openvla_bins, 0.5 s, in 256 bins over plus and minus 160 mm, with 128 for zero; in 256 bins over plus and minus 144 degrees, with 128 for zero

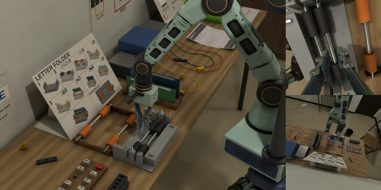R 0 118 1648, -1 82 58, -89 -28 37, 18. Base. Camera 1150, 0 -81 -58

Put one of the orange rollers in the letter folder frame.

68 113 156 128 128 128 34 128 128 128
